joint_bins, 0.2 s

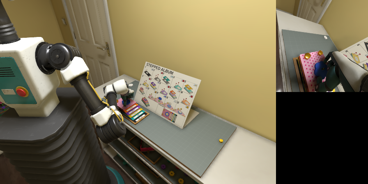R joints -29 30 126 12 -59 22, 314 -318 876, 0 0 -100, 100 -3 0, 31, tips 16 15 109, 16 78 108, 6 45 62, -10 43 56, -22 42 50. Torso joints 440. Base. Camera -567 -550 1558, 82 14 -56, 11 -99 -8

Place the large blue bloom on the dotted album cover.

128 129 129 128 128 129 43 128 126 128 128 129 127 128 128 128 128 128 128 128 128 128 128 128 128 128
